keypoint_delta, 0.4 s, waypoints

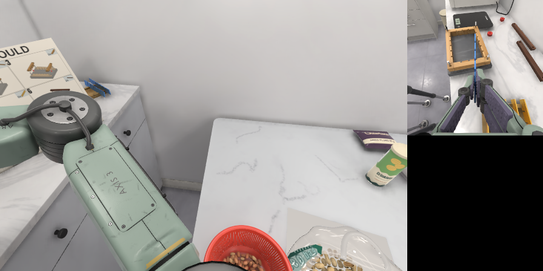R -543 317 -163, -26 71 -65, -93 -1 36, 2. Base. Head 9 43. Camera 450, 0 68 73, 100 0 0

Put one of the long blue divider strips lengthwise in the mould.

R459521414519498496525498488 B500500500
